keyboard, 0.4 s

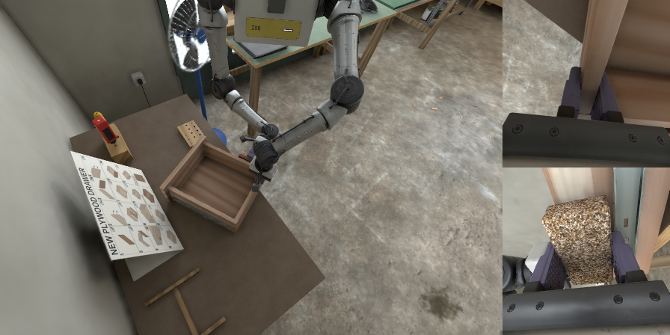R 42 831 559, -49 0 -87, -1 100 1, 54. L 81 827 469, -2 100 0, -88 -2 47, 16. Base. Camera 1700, 4 85 53, 100 -5 0

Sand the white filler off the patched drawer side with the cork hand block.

R> a86 r2 w44 q3 x10 L> x16
